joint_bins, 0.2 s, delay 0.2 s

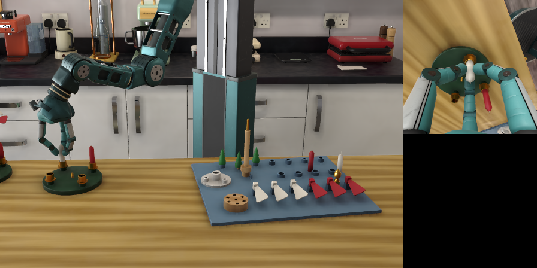R joints -3 26 84 -12 -73 -160, 582 3 78, -1 2 -100, -95 31 2, 12, tips 0 -14 152, 13 7 152, -12 7 152. Torso joints 773. Base. Camera 1216 1168 600, -68 -65 -35, -69 72 1

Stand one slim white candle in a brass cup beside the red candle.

128 128 129 128 127 128 41 128 125 128 131 130 128 125 130 128 128 128 128 128
